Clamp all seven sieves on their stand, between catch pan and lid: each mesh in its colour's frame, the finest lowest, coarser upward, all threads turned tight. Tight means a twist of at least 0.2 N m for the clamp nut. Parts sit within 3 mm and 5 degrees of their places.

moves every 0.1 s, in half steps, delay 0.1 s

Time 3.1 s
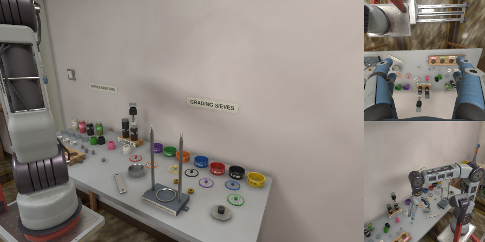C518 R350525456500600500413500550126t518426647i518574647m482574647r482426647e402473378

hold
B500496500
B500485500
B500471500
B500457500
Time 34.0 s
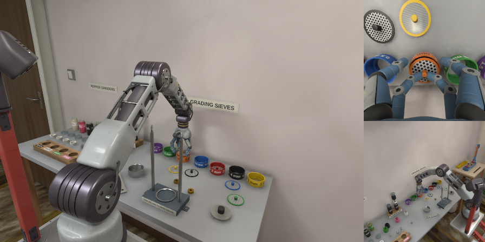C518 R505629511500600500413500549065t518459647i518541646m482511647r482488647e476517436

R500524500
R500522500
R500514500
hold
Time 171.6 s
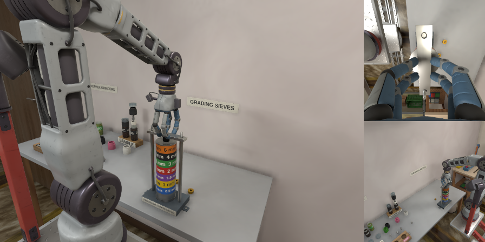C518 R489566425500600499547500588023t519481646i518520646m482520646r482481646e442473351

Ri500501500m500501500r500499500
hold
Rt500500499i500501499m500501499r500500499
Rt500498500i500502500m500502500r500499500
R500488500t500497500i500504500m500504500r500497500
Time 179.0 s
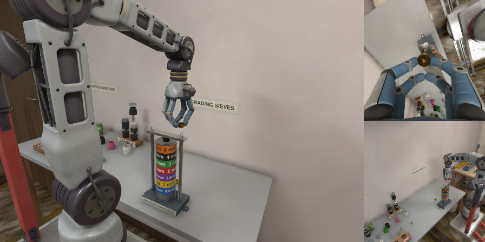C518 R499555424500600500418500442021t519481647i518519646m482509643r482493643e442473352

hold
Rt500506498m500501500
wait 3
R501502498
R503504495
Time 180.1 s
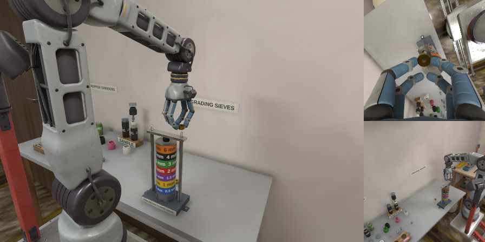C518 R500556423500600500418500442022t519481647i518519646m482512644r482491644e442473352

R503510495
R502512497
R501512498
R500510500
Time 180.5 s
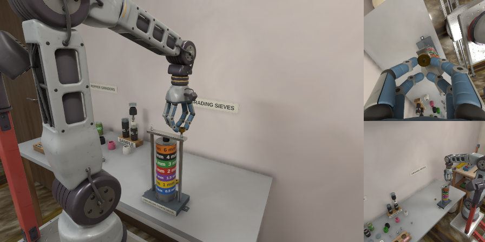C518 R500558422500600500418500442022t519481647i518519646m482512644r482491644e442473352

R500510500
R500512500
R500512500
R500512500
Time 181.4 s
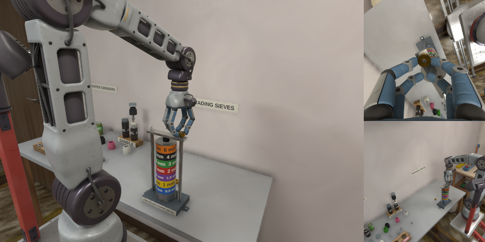C518 R500562422500600500418500442021t519482646i518519646m482511644r482492644e442473353

Rt500507498
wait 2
R503500502500522500500
R507500504500548500500
R511500504500578500500t500505498i500492498m500503501r500498501
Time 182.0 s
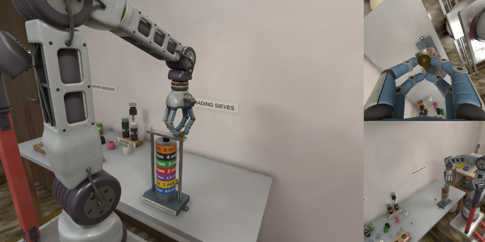C518 R500562422500600500413500451021t518481647i518519646m482509643r482493643e442473353

R517500503500602500500
R518500501500616500500t500507498m500501500r500499500
R518500497500620500500t500508497i500490496m500498499r500502499
R517500491500620500500t500510497i500489496m500496499r500504498
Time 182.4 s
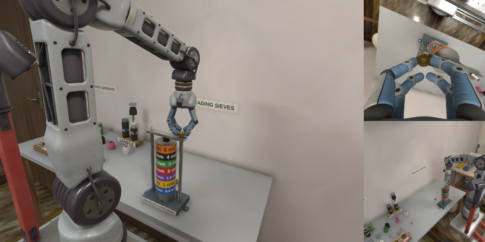C518 R504562423500600500403500523021t518480647i518518646m482511644r482492644e444473355

R513500489499618502500t500511496i500488495m500495498r500505498
R510500487499618502500t501512496i500487495m500495498r500505498
R507500483500618500500t501513495i500485494m500494497r500505497
R501500482500620500500m500495498r500505498
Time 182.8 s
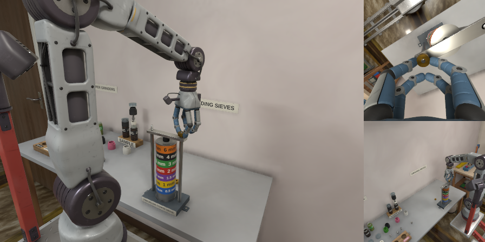C518 R507562420500600500455500589021t518480647i518517646m482508643r482495643e445473356

R497500482500620500500
R492500482499620502500i499486495
R488500484499618502500
R485500487500618500500
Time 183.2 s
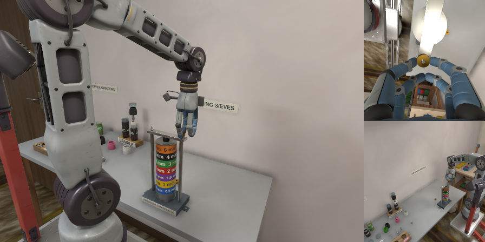C518 R508562416500600500538500592021t518480647i518517646m482508643r482495642e443473354

R483500490500618500500
R480500495500620500500
R478500499502620501500
R478498501500618500500
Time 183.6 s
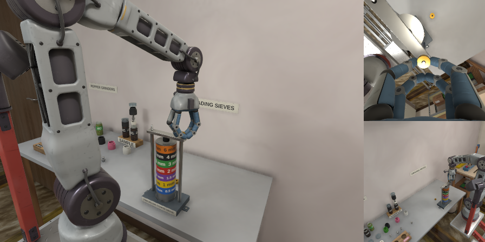C518 R504562414500600499595500531020t518481646i518518646m482508643r482495642e440473351

R479498504500618500500i499484494
R482500508500618500500
R482498511500618500500
R484498516500618500500
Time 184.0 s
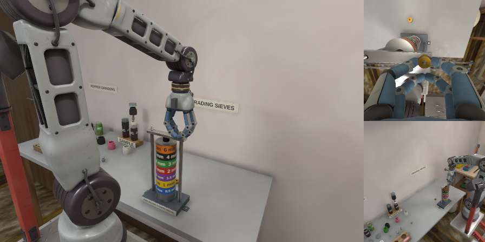C518 R500562414500600499585500448021t518482646i518519647m482508643r482495642e438473349

R487500518500618500500i499483493
R491500520501618498500t500510496i499482493
R495498520501618498500i499482493
R498498520502618501500i499482494
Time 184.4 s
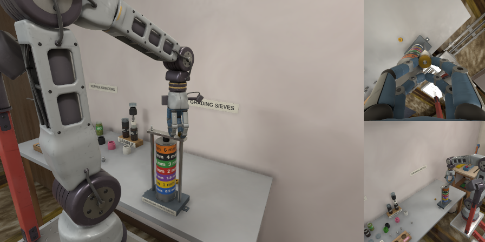C518 R498562417501600499516499401021t518483646i518520647m482508643r482495642e439473349

R501498519502610501500i499482493
R502498513500570500500i499481493
R500498507500528500500i499481493
R498498503i499482493
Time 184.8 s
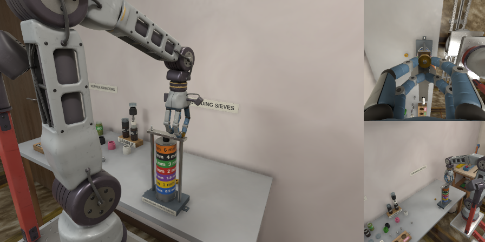C518 R499562420500600500454500411021t518483646i518520647m482508643r482495642e441473351

Ri499482493
R500500500500500500500i499482493
Ri499482493
Ri499482493
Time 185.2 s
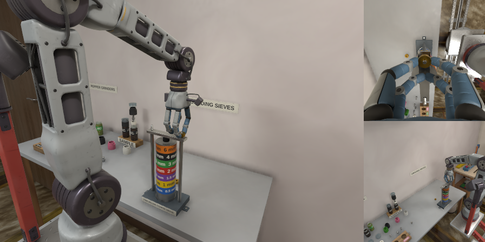C518 R499563420500600500452500412020t518483646i518519646m482508643r482495642e441473351

Ri499482493
R500500500500500500500i498482493
Ri498482493
Ri498482493
Ri498482493
Rt500510497i498483494
R499500502t500505498i499492497m500498499r500502499
R498498503501498498500t500500499i500500501m500501500r500499500
R496498502501496498500t500499500i500501500
Rr500499500
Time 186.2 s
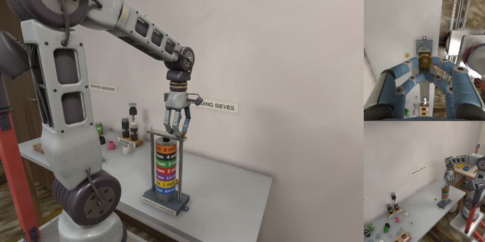C518 R499562420500600500453500412023t518482646i518521647m482509643r482494643e441473351

R500500500500492500500t500499500i500500499m500501500r500499500
R499500497500482500500t500498500i500501499m500502500r500498500
R497500494500452500500t500496500i500503499m500504500r500496500
R496500486500412500500t500498500i500503500
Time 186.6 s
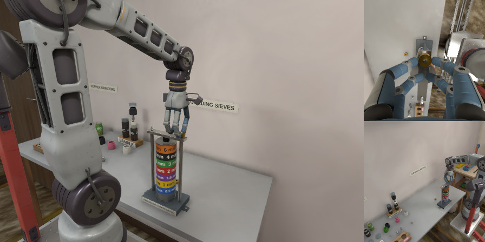C518 R498562420500600500463500407027t518480646i518522646m482510643r482493643e441473351

R499500481500388500500i500502500m500503500r500497500
R502500480500380500500t500499500i500500501m500507502r500491502
R506500482500378500500i500499500m500508503r500489503
R511500485500378500500m500508503r500490503
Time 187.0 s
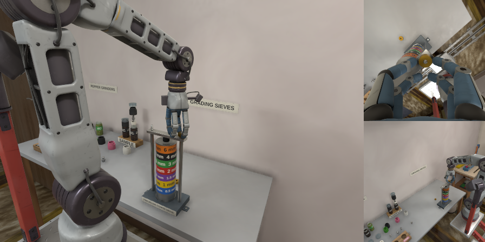C518 R498562416501600500542500409031t518478646i518525647m482516644r482486644e439473349

R514500487500378500500i500499500r500494502
R517500491500378500500m500503501r500497501
R518500492500378500500
R520500498500378500500
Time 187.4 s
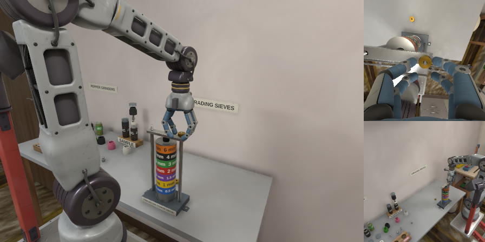C518 R501562414500600500597500475030t518477646i518524647m482522646r482478646e438473349

R520500502500378500500r500499500
R517500507500380500500
R515500511500380500500
R514500512500378500500
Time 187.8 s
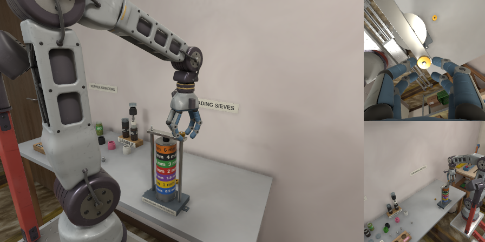C518 R505562414500600500581500559030t518477646i518523647m482522647r482477646e440473351

R510500515500378500500
R506500517500378500500
R502500520500378500500
R498500520500378500500
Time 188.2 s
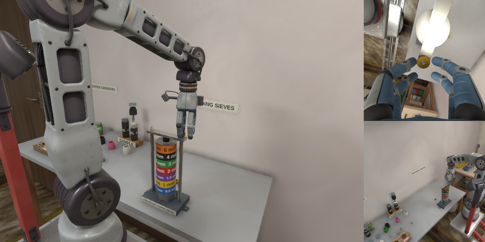C518 R507562418500600500505500600030t518477646i518523647m482522647r482477646e443473354

R494500518502380501500
R491500516502380501500
R488500514500378500500
R483500509501378498500
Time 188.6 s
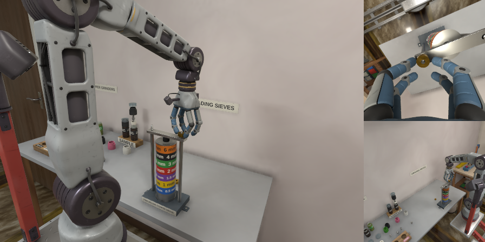C518 R506562421500600500426500568030t518477646i518523647m482522647r482477646e445473356

R483500506500380500500
R480500502500380500500
R482500499500378500500
R481500493502378501500
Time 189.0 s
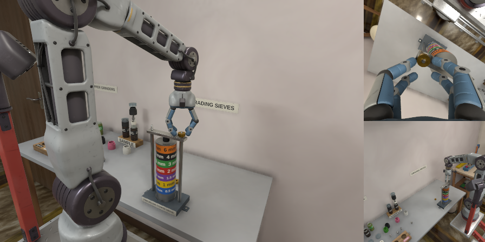C518 R502562422500600500401500486030t518477646i518523647m482522647r482477646e444473355

R487500495502410501500
R495500497500458500500
hold
hold
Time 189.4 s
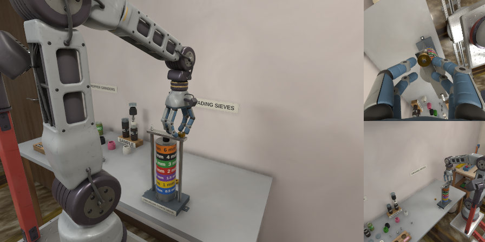C518 R500562422500600500421500438030t518477646i518523647m482522647r482477646e442473352

R500498500500500500500t500499500
R500500500t500503500i500496500m500496500r500503500
Rt500504500i500495500m500495500r500504500
R500500500500504500500i500495500r500504500
R502500501500508500500t500500501i500499500m500499500r500501500
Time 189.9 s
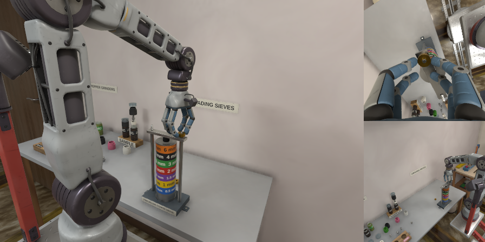C518 R500562422500600500421500438025t518480646i518520647m482519647r482480646e442473353

R503500502500526500500t500504499i500494498m500494498r500505498
R507500504500548500500t500508497i500488495m500489496r500510496
R511500504500578500500t500510496i500485494m500487494r500513495
R516500505500604500500m500491496r500509497
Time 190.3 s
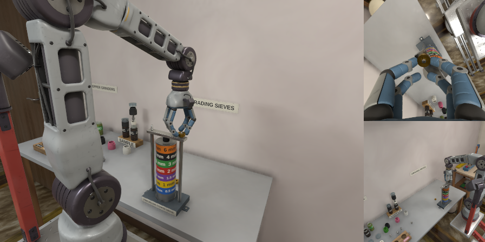C518 R501562422500600500408500461021t518481646i518518646m482511644r482487644e443473353

R518498501500616500500t500510496i500485495m500494498r500506498
R518498497500618500500t500510497m500497500r500503500
R516498493500620500500
R513500489500620500500i500486495
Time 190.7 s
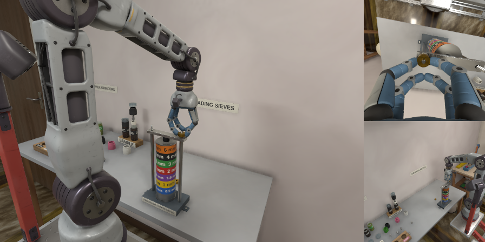C518 R505562422500600500409500542021t518481646i518517646m482506642r482492643e444473355

R511500485499618502500
R507498483499618502500i500489496m500498499r500502499
R504500481497620501500t501509497i500490497m500499500r500501500
R499498481498620499500i500491497m500501500r500499500
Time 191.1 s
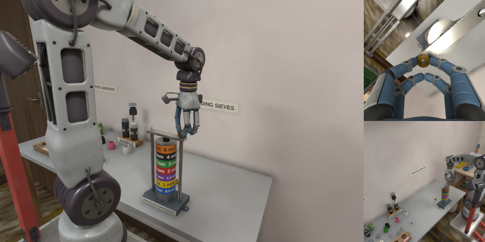C518 R507562419500600500473500596021t518480647i518517646m482506642r482492643e444473355

R495500481500620500500t501508497
R491500483500618500500i500492497m500502500r500499500
R487500486499618502500i500491497
R484498488500620500500t500510497i500488496m500498500r500502500
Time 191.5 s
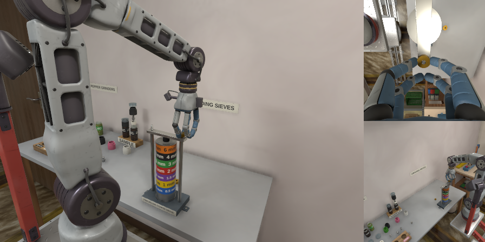C518 R507562415500600500556500583021t518480646i518518646m482507643r482491643e442473353

R483498490500620500500i500486495m500496499r500504499
R481500493500618500500t500511496m500495498r500504498
R479500500500618500500t500509497i499487495m500498499r500501499
R479498504500620500500t501506498i499490497m500501501r500498501
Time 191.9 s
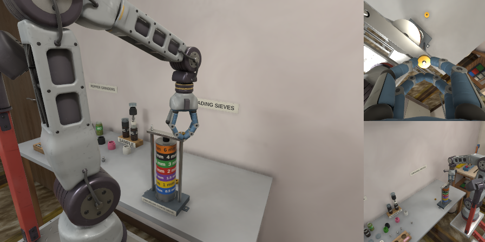C518 R503562413500600500599500511021t518482646i518518647m482506642r482493643e439473350

R480500507500620500500t501505498i499491497m500503501r500497501
R481500510500618500500t501504498i499491497m500504501r500497501
R483500513500618500500t500503499i499492497m500504501r500497501
R488500516500618500500t500504499i499490497m500501501r500499501
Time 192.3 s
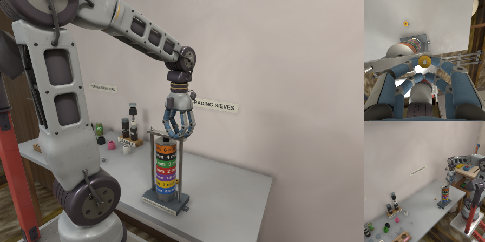C518 R500562415500600500572499431022t519482646i518520647m482509644r482490644e438473349

R490500517500618500500t500507498i499485495m500496499r500504499
R493500519500618500500t500508497i499482494m500493497r500507497
R498500520502620501500i499485495m500495498r500505498
R501500519502612501500t500505498i499488496m500501500r500499500
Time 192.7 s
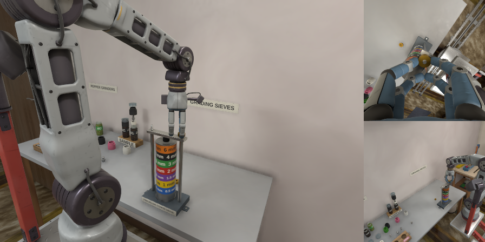C518 R498563418500600500494500400021t519482646i518519647m482506643r482493643e439473349

R500498512500570500500t500504499i499490497m500503501r500497501
R500498504500526500500t500504499i499491497m500504501r500496501
R499500502m500502501r500498501
R499500502t500505498i499490496
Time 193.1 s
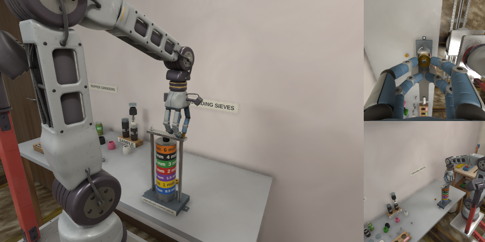C518 R499562420500600500453500412022t519481647i518519647m482509643r482490644e441473351

Rt500504499i500492498m500499500
Rt500501500i500497500m500499500
Rt500499500i500501500m500500499
Rm500501500r500499500
R499500502500496500500t500499500i500501500m500502500
R498500499500488500500t500499500m500503501r500498500
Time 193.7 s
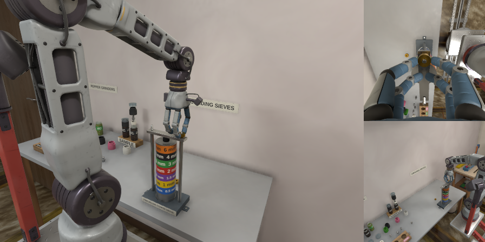C518 R499562420500600500454500411025t519480647i518521647m482509643r482489644e441473351

R498500496500472500500t500497500i500503500m500504501r500496500
R497500489500434500500t500497500i500503499m500504500
R497500485500400500500i500502499m500505500r500495500
R501500482500382500500m500507502r500494502
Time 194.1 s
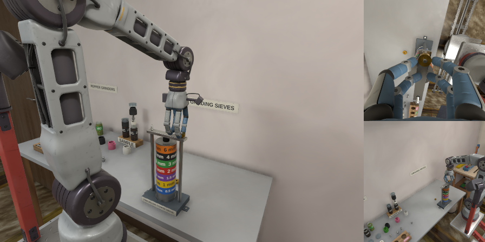C518 R498562419500600500477500403029t519478647i518523647m482513644r482486644e440473350

R506500482500380500500m500507502r500494502
R508500482500378500500i500499500m500506502r500495502
R511500485500378500500m500504501
R513500489500378500500r500498500
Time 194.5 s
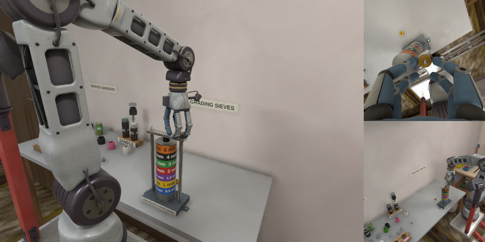C518 R499562415500600500559500419031t519477647i518524646m482520646r482479646e438473349

R517500491500380500500
R519502495502378501500m500501500r500499500
R520502502502378501500
R519500504500378500500
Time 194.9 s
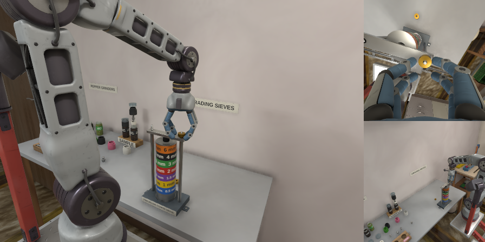C518 R502562413500600500600500494030t519477647i518523646m482522646r482478646e439473350

R517500507501378498500
R515500511501378498500
R512500516500380500500
R509500517500380500500
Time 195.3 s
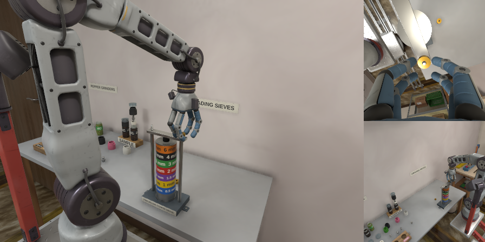C518 R506562415500600500567500574030t519477647i518523646m482523646r482477646e441473352

R505500519500378500500
R499500518500378500500
R496502519500378500500
R493500517502378501500
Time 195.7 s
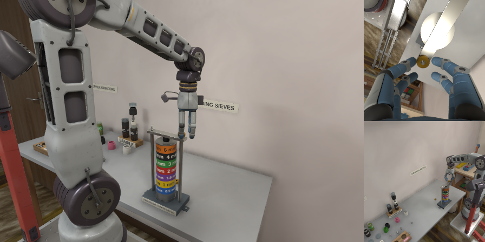C518 R507563419500600500486500599030t519477647i518523646m482523646r482477646e444473355

R489500515502380501500
R486500513500380500500
R483500509501378498500
R481500505500378500500
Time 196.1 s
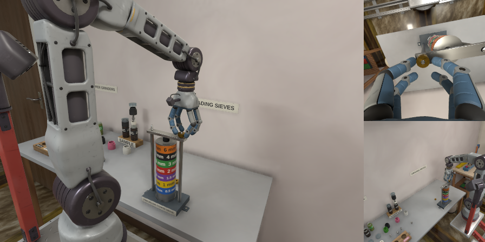C518 R505563422500600500414500552030t519477647i518523646m482523646r482477646e445473355

R481500501500380500500
R483502497502380501500
R483500493502386501500
R490500494500428500500
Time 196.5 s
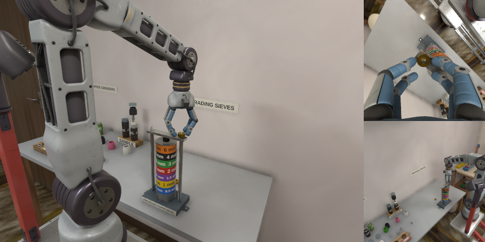C518 R501563422500600500406500467030t519477647i518523646m482523646r482477646e443473354

R497500498500472500500
R500500500
hold
Rt500502500i500499500m500499500r500501500
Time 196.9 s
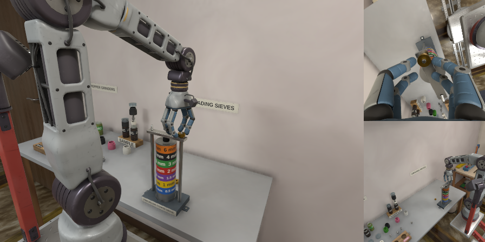C518 R500563422500600500422500438030t519477647i518523646m482523646r482477646e442473353

Rt500505500i500495500m500496500r500504500
Rt500505500
R500500500500504500500t500504500i500496500m500496500r500504500
R502500501500508500500t500503499i500497499m500497499r500503499
R503500502500526500500t500507497i500491497m500492497r500508497
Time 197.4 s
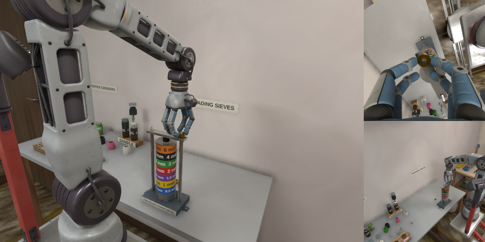C518 R500563422500600500421500439023t519480647i518520647m482519646r482481646e442473353

R507500504500548500500t500510495i500486494m500488495r500512495
R511500504500578500500t500510496
R514500504498604499500t500511496i500486495m500493498r500507498
R518498501498616499500
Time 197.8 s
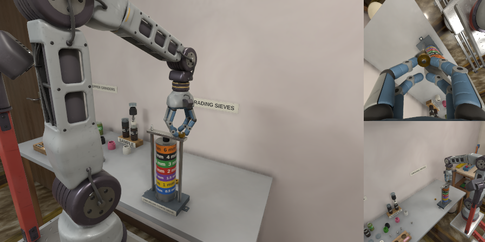C518 R501563422500600500405500469021t519481646i518518646m482508642r482492642e443473354

R518498497500618500500
R517500491500620500500t500512496
R513500489499620502500
R511498485499620502500
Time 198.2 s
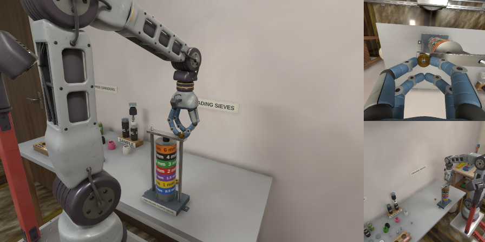C518 R505563422500600500414500551021t518481646i518517646m482507642r482493642e444473355

R507498483500620500500
R501498482500620500500
R497500482499620502500
R495500481499620502500t501512496i500488496
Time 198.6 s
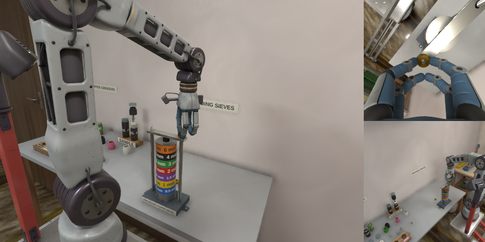C518 R507563419500600500484500599021t518481647i518517646m482507642r482493642e444473355

R491500483500618500500
R487498486500618500500
R484498488499620502500t500510497i499489496m500500501r500500501
R482500492499620502500t500509497i499489496m500501500r500499500
